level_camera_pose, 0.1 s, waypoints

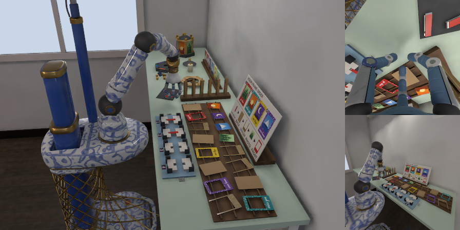R 3 825 1577, 0 100 -1, 87 0 49, 27, tips 0 -22 146, 19 11 147, -19 11 146. Base. Camera 895, 0 52 85, 100 0 0
R501706644500600499587500549027t500500500i500500500m500500500 B500500500

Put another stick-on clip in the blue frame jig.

R501706662503600501597497523026 B500499500
